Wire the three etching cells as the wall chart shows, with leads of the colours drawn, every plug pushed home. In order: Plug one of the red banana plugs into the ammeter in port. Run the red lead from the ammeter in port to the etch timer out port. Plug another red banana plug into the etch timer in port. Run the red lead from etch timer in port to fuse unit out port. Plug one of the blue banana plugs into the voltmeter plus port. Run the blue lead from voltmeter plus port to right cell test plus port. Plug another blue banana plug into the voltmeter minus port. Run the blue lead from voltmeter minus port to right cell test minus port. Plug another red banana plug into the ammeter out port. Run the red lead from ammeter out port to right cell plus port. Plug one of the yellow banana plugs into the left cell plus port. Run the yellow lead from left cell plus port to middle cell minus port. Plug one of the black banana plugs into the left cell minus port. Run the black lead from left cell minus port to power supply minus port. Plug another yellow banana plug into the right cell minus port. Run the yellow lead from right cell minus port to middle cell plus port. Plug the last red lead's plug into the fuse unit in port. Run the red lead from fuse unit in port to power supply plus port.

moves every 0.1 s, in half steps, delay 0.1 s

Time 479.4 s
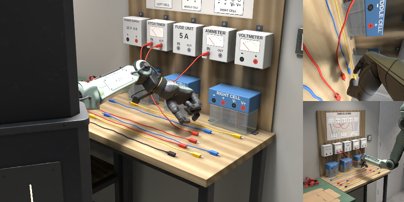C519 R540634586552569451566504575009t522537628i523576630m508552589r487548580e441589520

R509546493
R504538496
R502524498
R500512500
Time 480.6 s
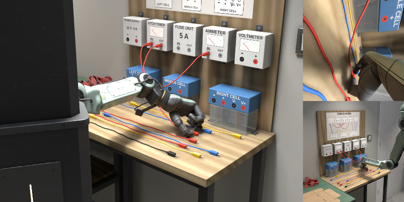C519 R543645584553569451566503575003t522540629i524573630m508552589r487548580e442588520

Rt500502500i500495500
Rt500503500
Rt501504497i501495497m500500499r500500499
Rt501511494i502490494m500500496r500500496
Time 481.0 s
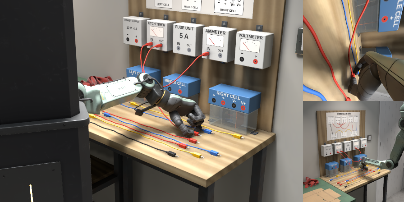C519 R543645584553570451566503575000t522542629i524570631m508552589r487548580e443588520

Rt502516490i503484490
Rt502515492i503485492m500500496r500500496
R496504498t503516492i501484491m500500496r500500497
R496504498m500500496r500500497
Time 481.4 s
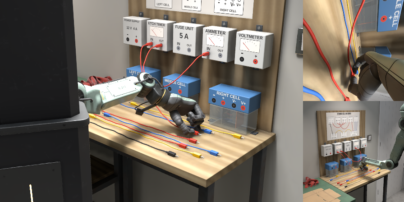C519 R543644584553570451566502575000t522543627i530568629m508552585r487548576e443588520

R496484496498498502500m500500496r500501497
R495454491500494502500t503515492i501485491m500500496r500501497
R489432485500484502500t502511495i500489494m500500496r500501497
R480424478500474502500t502508497i502491496m500500497r500501497
